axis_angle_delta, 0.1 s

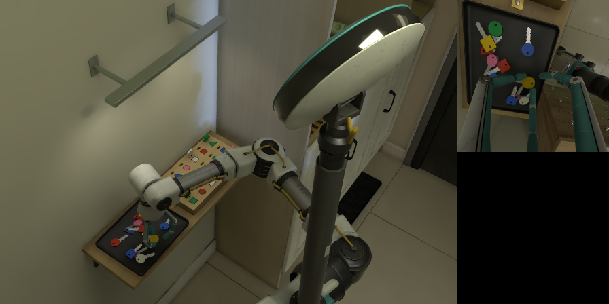R 540 90 46, -2 -4 -100, -100 0 2, 33, tips 0 -23 199, 20 11 199, -21 12 199. Base. Camera -318 538 1514, 51 -43 -74, -62 -78 3

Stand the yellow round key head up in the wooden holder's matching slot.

position: 0.0 -0.5 0.3; rotation: 0.01 -0.11 -0.99 4.0; gripper: 3.2; thumb: 0.0 0.1 0.0; index: 0.0 0.0 0.0; middle: 0.1 -0.2 0.0
base: 0.0 0.0 0.0
